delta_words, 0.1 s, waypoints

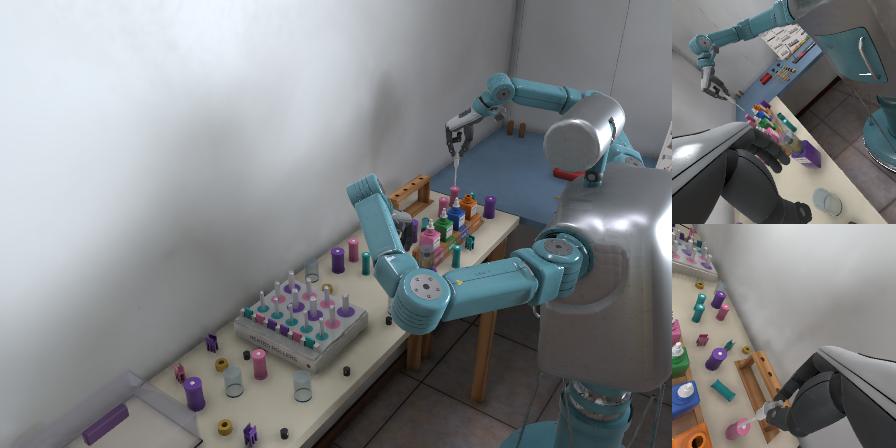R 343 746 1686, 0 100 1, -98 0 18, 0, tips 15 36 125, 16 57 126, 7 45 64. L 125 786 1209, 0 100 0, -60 0 -80, 52, tips 15 -14 125, 21 -81 126, 4 -80 126. Base. Camera 1784, -1 50 86, 100 2 0

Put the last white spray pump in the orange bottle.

R right 27 near 34 tipnear 1 open 1t502515495i502486495m500500500 L right 0 tipaway 0 open 1t500500500i500500500m500500500 B500501500
